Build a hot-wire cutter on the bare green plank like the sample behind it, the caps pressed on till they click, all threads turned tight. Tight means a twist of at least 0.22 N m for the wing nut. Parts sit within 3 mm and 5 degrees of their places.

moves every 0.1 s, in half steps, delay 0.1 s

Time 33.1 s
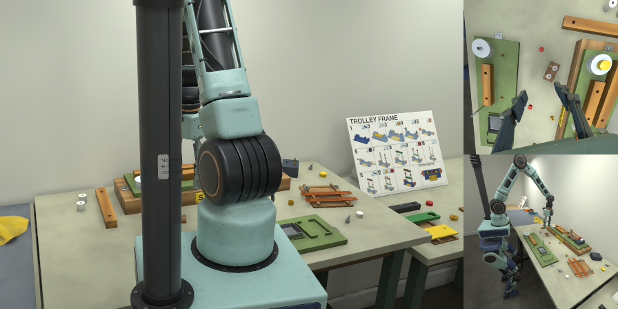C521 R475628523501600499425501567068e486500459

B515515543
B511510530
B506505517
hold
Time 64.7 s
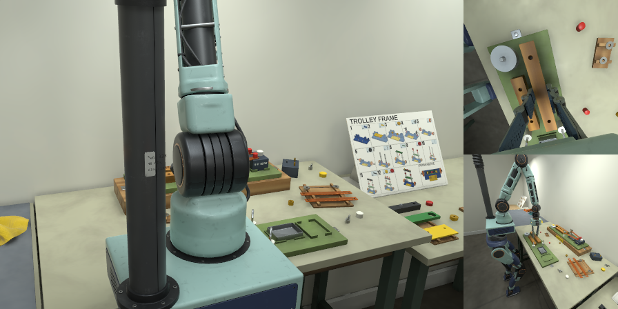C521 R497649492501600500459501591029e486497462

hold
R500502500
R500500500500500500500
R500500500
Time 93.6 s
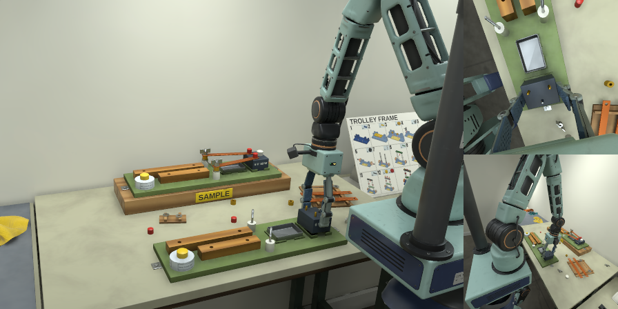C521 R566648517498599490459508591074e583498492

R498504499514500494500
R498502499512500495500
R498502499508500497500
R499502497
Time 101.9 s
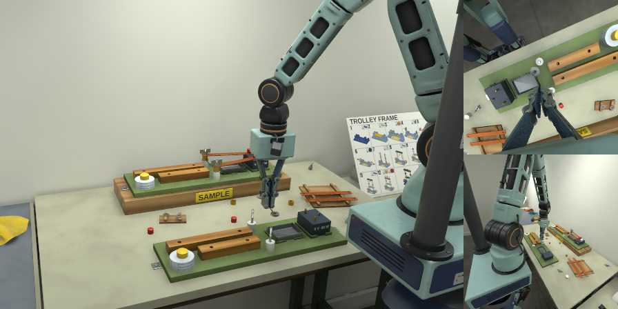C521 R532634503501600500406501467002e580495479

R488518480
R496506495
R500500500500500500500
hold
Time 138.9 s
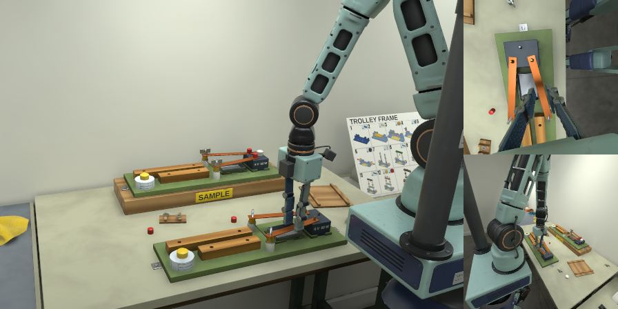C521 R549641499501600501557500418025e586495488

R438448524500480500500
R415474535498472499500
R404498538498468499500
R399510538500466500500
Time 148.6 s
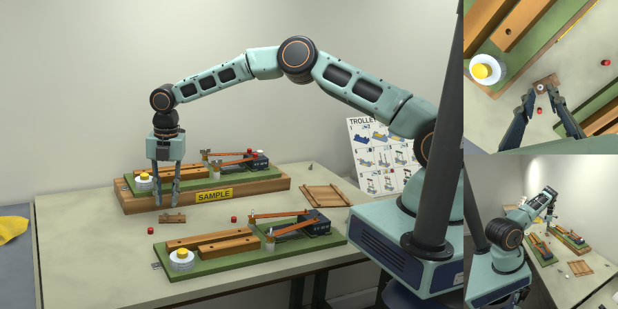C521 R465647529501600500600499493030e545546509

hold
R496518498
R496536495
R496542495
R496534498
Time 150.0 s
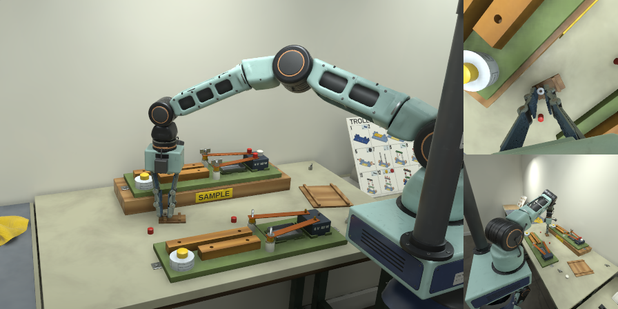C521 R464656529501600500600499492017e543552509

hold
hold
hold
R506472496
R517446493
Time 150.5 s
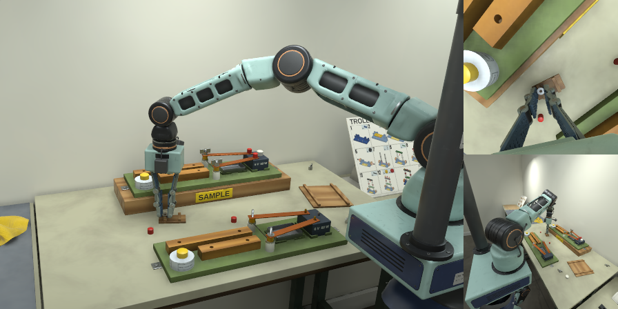C521 R465655529501600500600499492017e543552509

R547438488
R575448480
R591460475
R598470471
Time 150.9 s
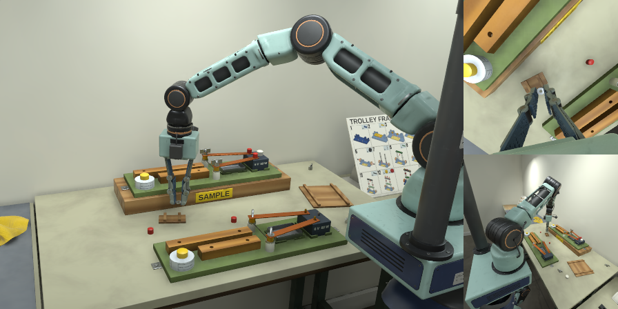C521 R477643525500600501600500492017e551535510

R598478471
R600478472
R598476471
R599476470
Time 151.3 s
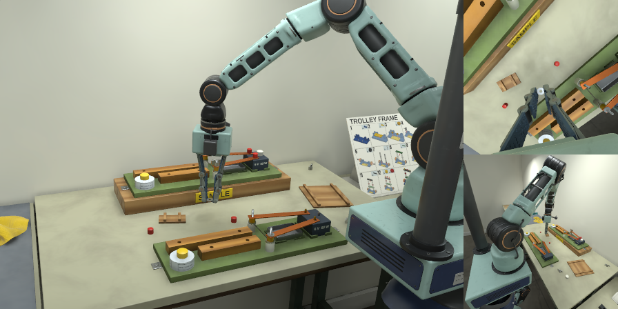C521 R499638519500600501600500492017e566517508

R598482471
R592488473
R574504479
R552520486
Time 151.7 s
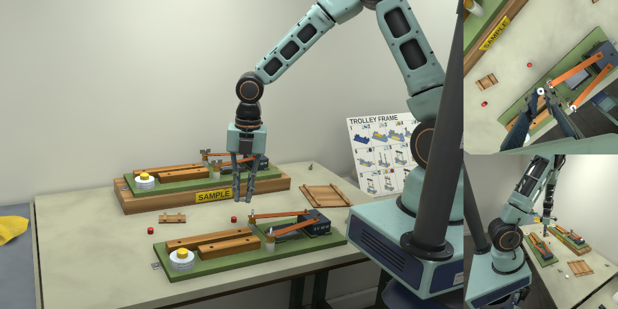C521 R519634513500600501600500492017e581504502

R526518493
hold
R500500500
hold
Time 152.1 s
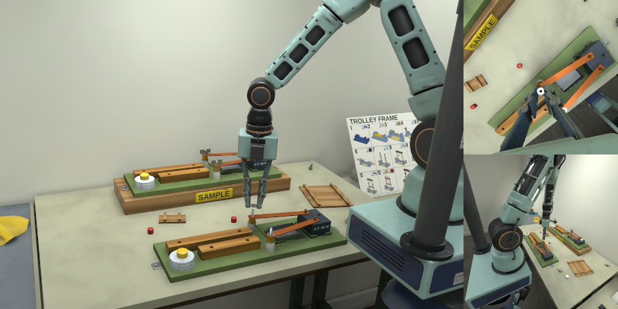C521 R524637511501600500600499492017e583502501

hold
hold
R500510500
R500518500
R500522500
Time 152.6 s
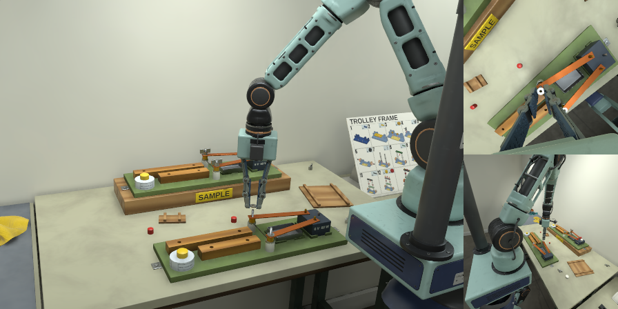C521 R524638511501600500600499492017e582503502

R500522500
R500522500
R500520500
R500512500
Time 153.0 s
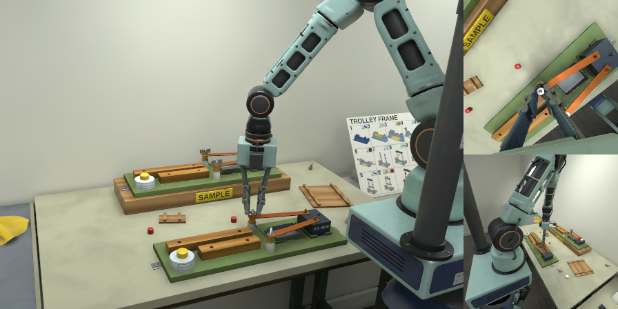C521 R524643511501600500600499492017e580505503

hold
hold
R500500500500500500513
hold
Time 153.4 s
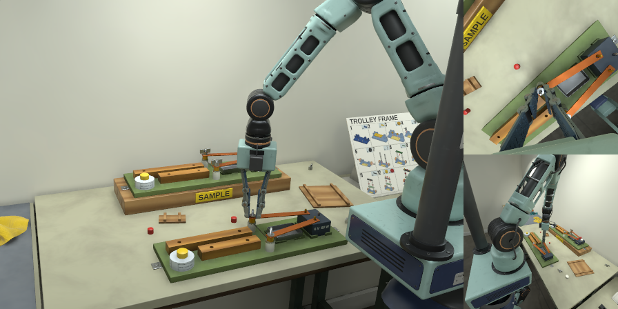C521 R524644511501600500600499492017e579506504

hold
hold
hold
hold
R500476500500500500521
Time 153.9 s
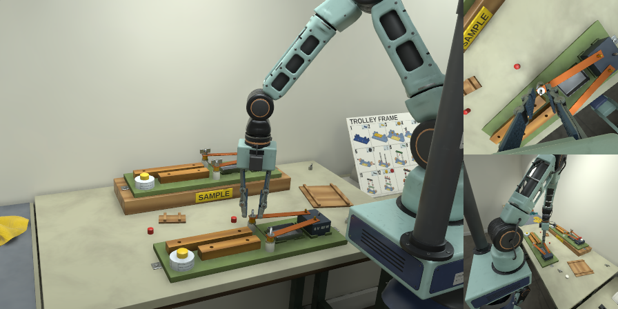C521 R524644511501600500600499492029e579506504

R504452502500502500500
R525440508500520500500
R550446517500542500500
R570470525499560502500
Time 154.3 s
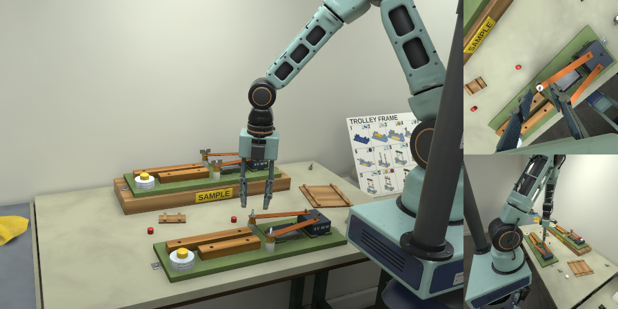C521 R528634513501600500598499481051e588498498

R584498529498572499500
R592512531498578499500
R592516531500578500500
R592516531500578500500
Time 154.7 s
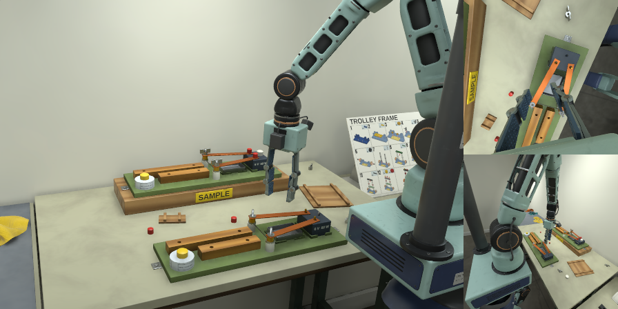C521 R544633518500600500579500438051e594495494

R591516533499578497500
R591516533499578497500
R590516530501576498500
R590514530501576498500
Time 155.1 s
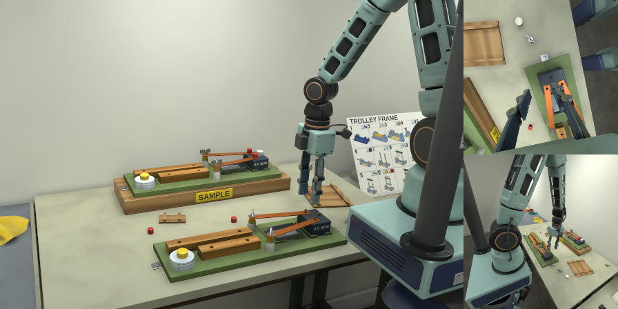C521 R564636525500600499529499404051e600493492

R590516530500576500500
R588520530500572500500
R580526528501568498500
R561532522501552498500
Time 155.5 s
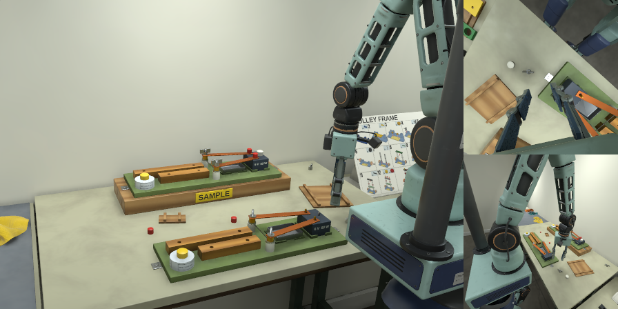C521 R584640531499600499472499404051e605493494

R538536513501532498500
R520524506501516498500
hold
hold
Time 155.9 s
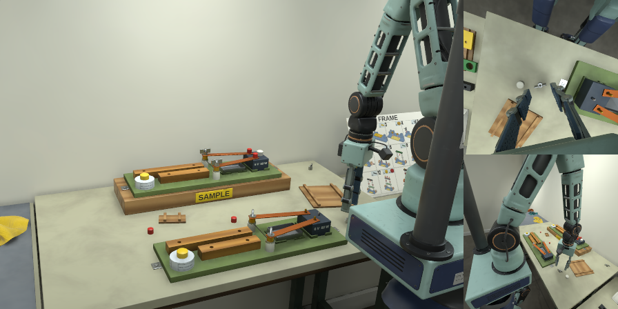C521 R594647535500600499446499416051e605496501

hold
hold
R499520502
R499540502
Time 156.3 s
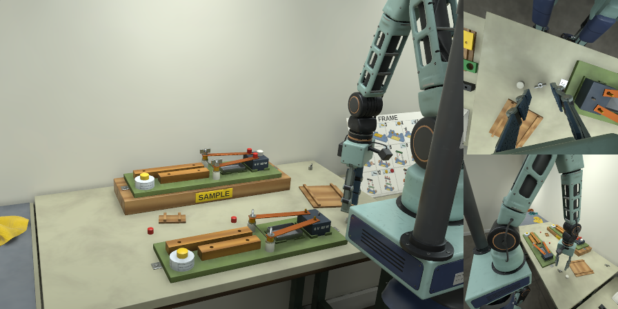C521 R593647535500600500446500416051e605496501

R499548502498498499500
R500540500
R500524500
hold
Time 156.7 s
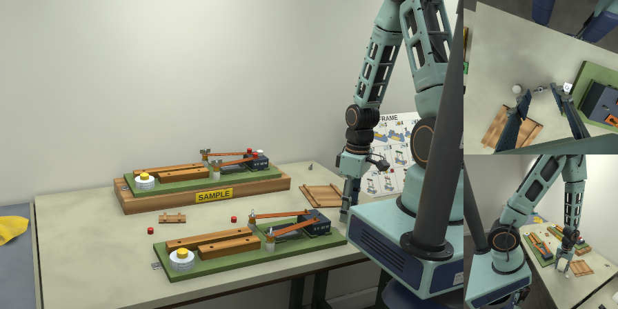C521 R593656535501600499447499415051e602502510

hold
hold
R500500500500500500475
hold
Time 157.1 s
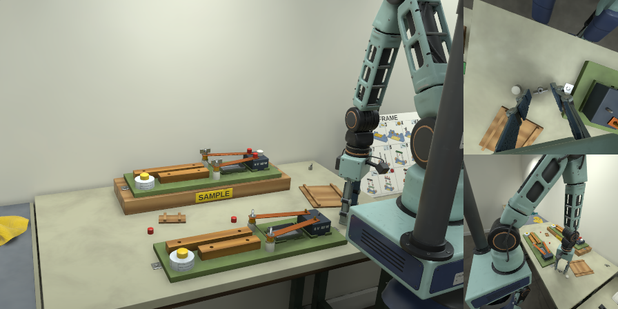C521 R593657535501600499447499415051e602503511

hold
hold
hold
hold
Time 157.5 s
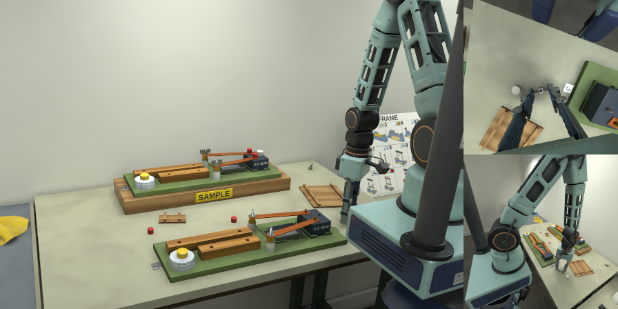C521 R593657535501600499447499415035e602503511

hold
hold
R500474500
R496446500
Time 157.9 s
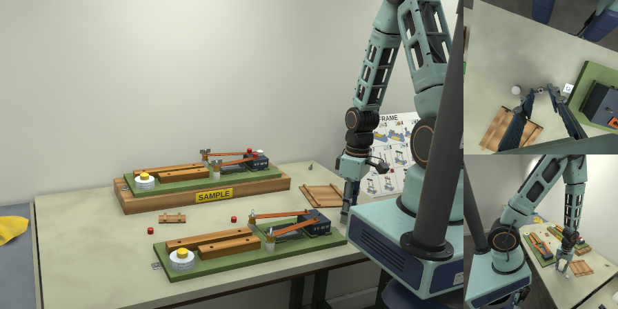C521 R593656535501600499447499415035e602501509

R478432491
R455430483
R431446476500500500500
R416466471
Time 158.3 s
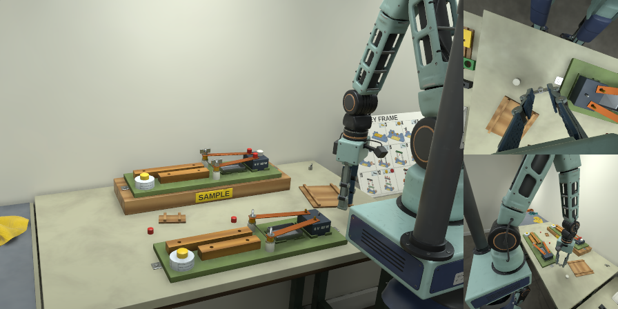C521 R588643533501600499447500415035e603494497

R410478470
R406480468
R406480468
R408480469
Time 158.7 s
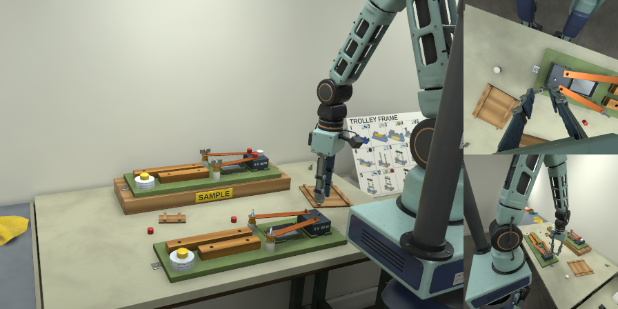C521 R569637527501600500447500415035e597492489

R408480469
R409482467501500503500
R409482467
R406482468
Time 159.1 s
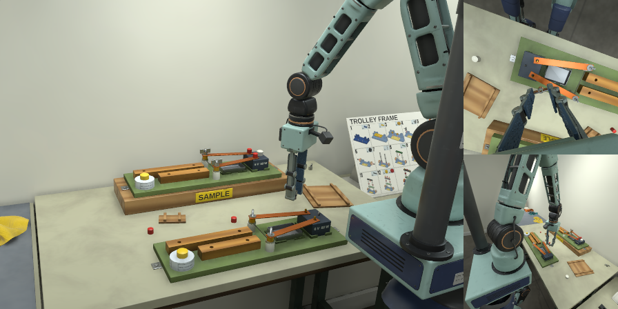C521 R549632520501600500447501415035e591493486

R408488469
R418500471
R438518480
R462532487
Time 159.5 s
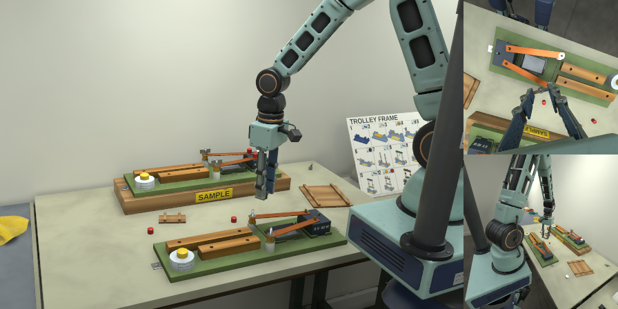C521 R529630513501600501446501416035e582496485

R483524494
R496508498
R500500500
hold
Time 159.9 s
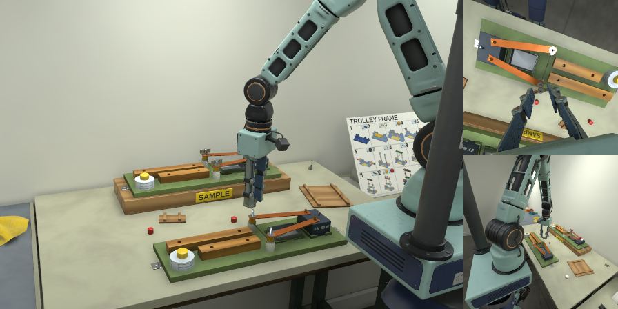C521 R524634511500600501447501415035e577498487

hold
hold
R502508501
R502516501501500503500
R500518500
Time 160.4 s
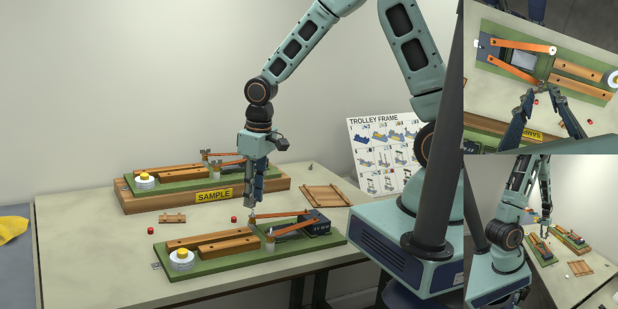C521 R524635511500600501447501415035e576499487

R500514500
R500508500
hold
hold
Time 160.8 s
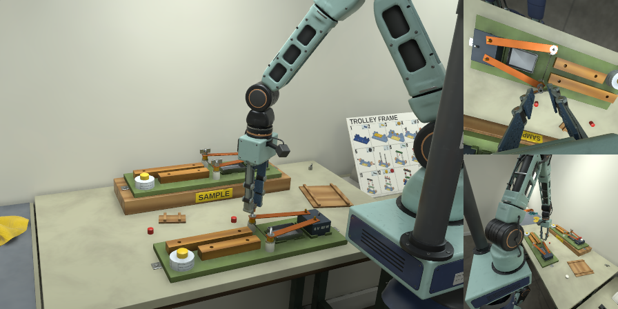C521 R524638511499600501447500415035e575500488

R500500500
R500502500
R500510500
R500516500
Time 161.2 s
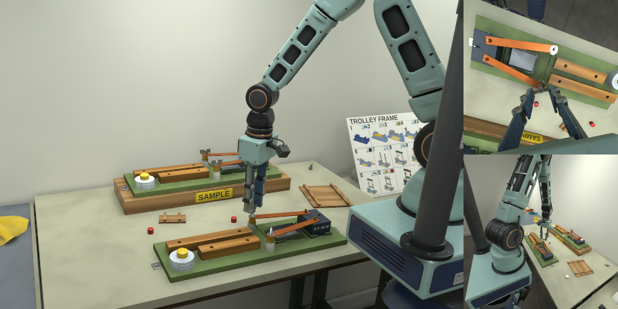C521 R524639511499600501447500415035e575500488

R500512500
hold
hold
R500500500500500500510
R500500500500500500509
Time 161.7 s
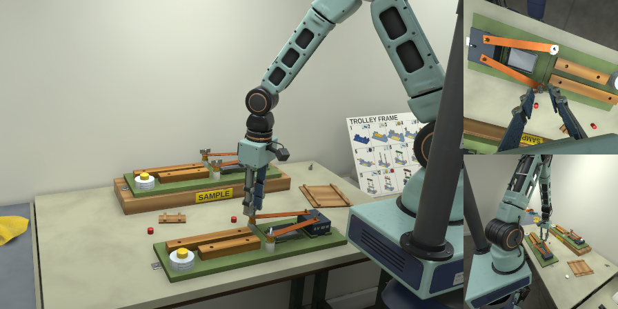C521 R524641511499600501447500415035e574501489

hold
hold
R495500504
R486500511499500497500
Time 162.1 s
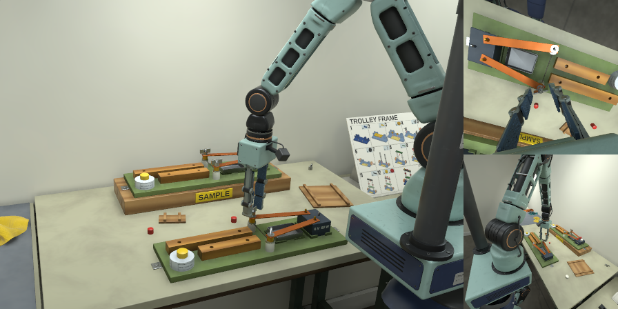C521 R524641511499600501447500415044e574501489

R478500513
R475502514
R481502511
R492500507
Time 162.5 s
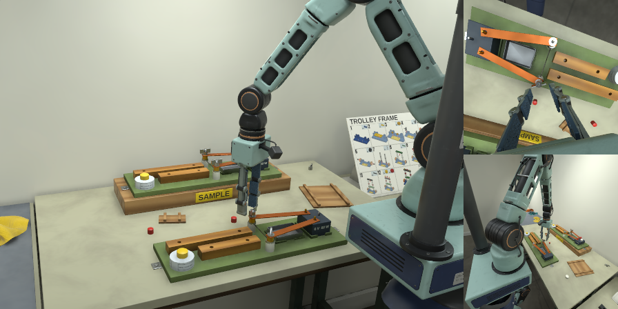C521 R520641514501600500447501415044e571503491

hold
hold
hold
R500500500500500500460
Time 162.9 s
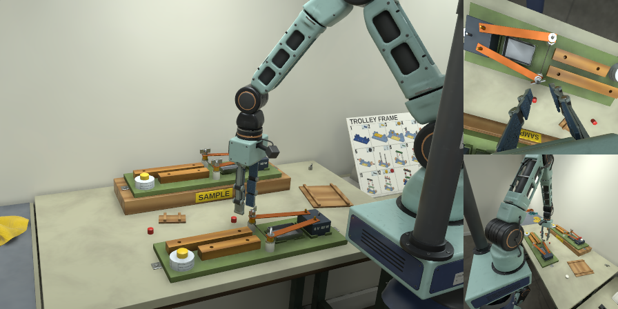C521 R519641515500600500447501415044e570504491

R500500500500500500460
R500500500500500500460
R500500500500500500467
hold
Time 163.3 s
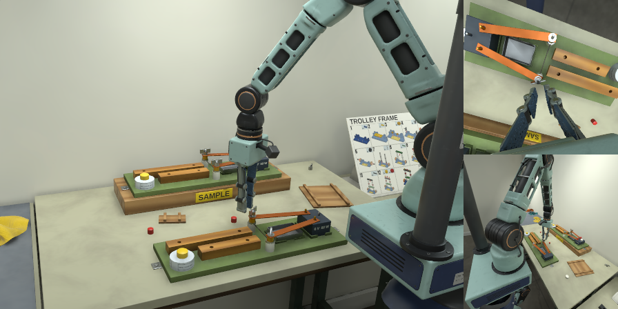C521 R519641515500600500447501415013e570504491

hold
hold
hold
R507500508
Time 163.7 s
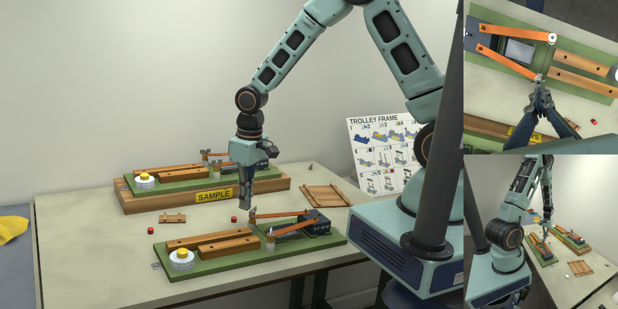C521 R519641515500600500447501415000e570504491

R520500526
R533500524
R542500501
R544500480
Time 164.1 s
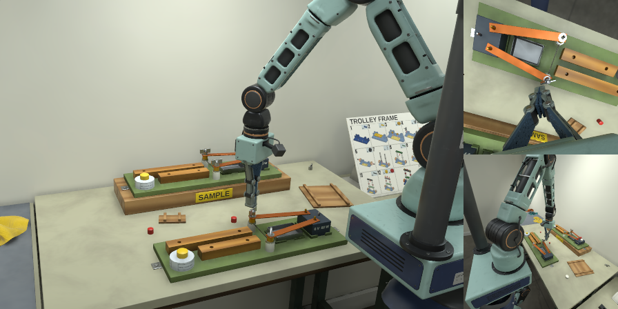C521 R524641518500600500447500415000e573503493

R544500471
R527500464
R500500457
R479500453
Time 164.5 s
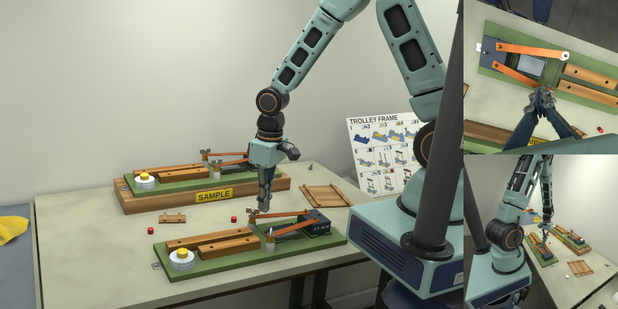C521 R531641512500600501446500416000e577499489

R470500453
R463500472
R458502499
R454500519
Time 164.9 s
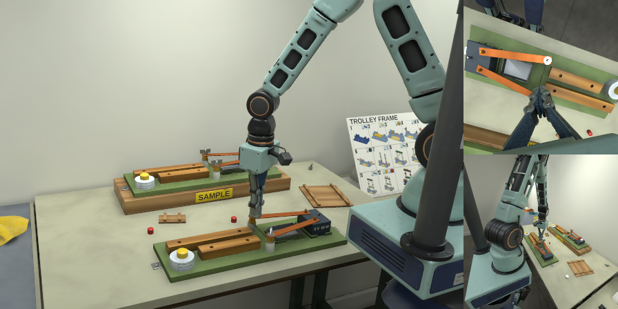C521 R524641504501600501447501415000e573500485

R453500530
R472500537
R502502544
R523500548
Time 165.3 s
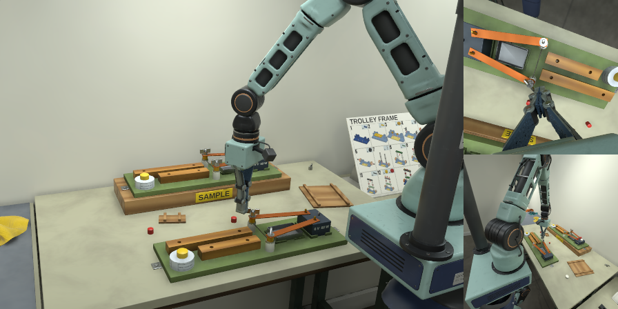C521 R517641511501600500447501415000e569503489

R533500546
R538500531
R542500501
R545500478
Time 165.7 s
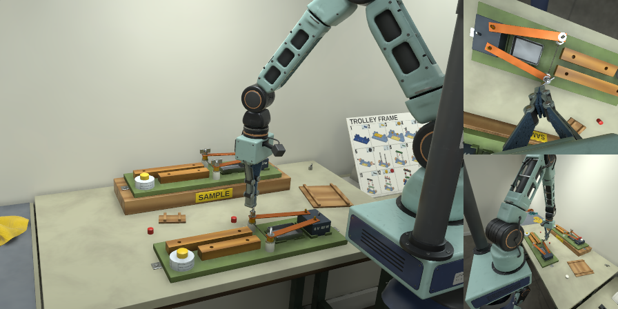C521 R524641518500600500447500415000e573503493

R545500469
R528500463
R499500459
R479500453
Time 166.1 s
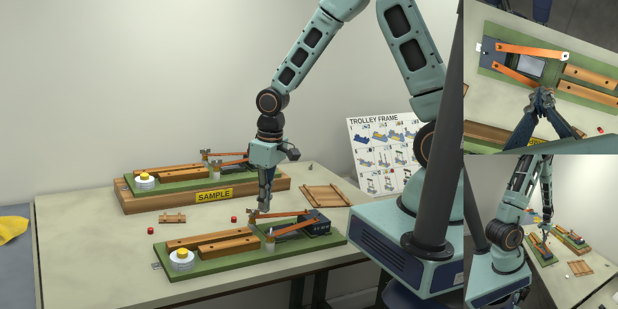C521 R531641512500600501446501416000e577499489

R470500453
R462500469
R457502500
R455500522
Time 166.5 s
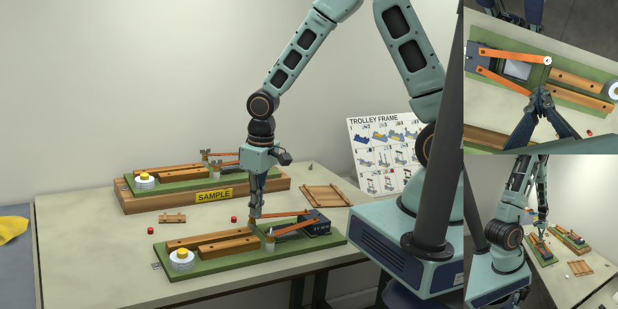C521 R524641504501600501447501415000e573500486

R456500529
R472500537
R500502543
R521500547
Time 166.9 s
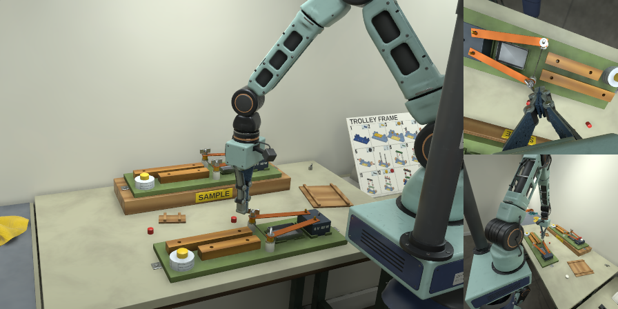C521 R517641511501600500447501415000e569503489

R530500547
R539500529
R542500501
R544500480
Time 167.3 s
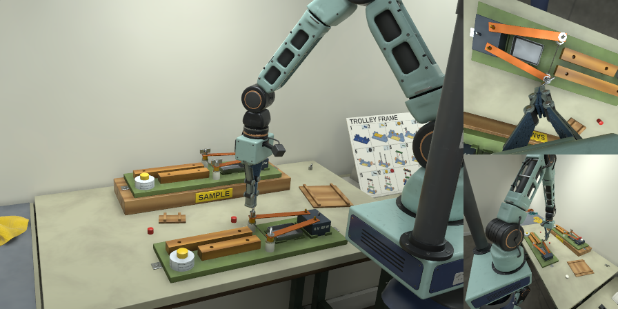C521 R524641518500600500447500416000e573503493

R544500471
R528500463
R500500457
R479502453
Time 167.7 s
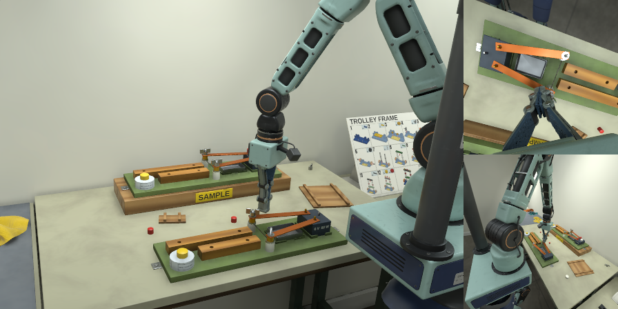C521 R531641512500600501446501416000e577499490

R468502452
R462500469
R458500499
R453500521
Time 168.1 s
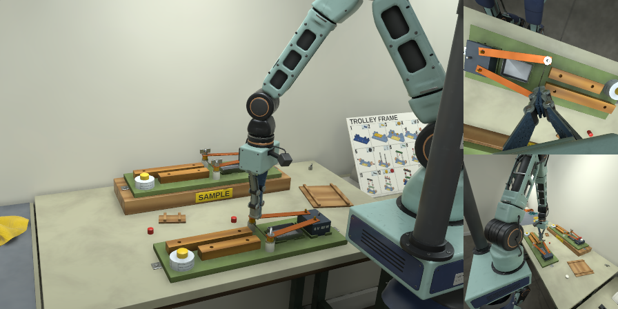C521 R524641504501600501447501415000e573500486

R453500530
R472500537
R503500542
R523500548
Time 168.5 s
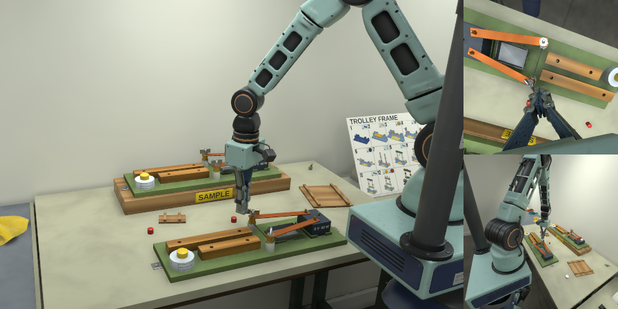C521 R517641511501600500447501415000e569504489

R532500548
R538500531
R543500500
R547500479
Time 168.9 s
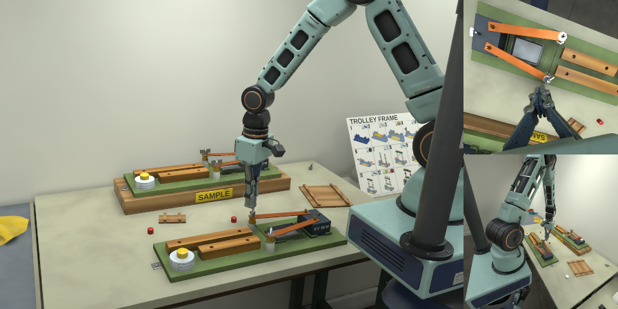C521 R524641518500600500447500416000e573503493

R544500471
R527500464
R500500457
R477500452
